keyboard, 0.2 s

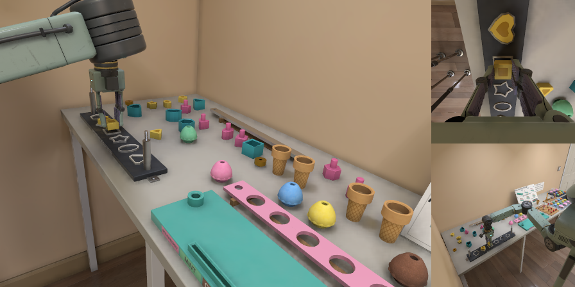R -293 316 845, 1 100 0, 81 -1 58, 32. Base. Camera 370, 2 41 91, 100 -6 0

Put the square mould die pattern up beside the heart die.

> f8 x32
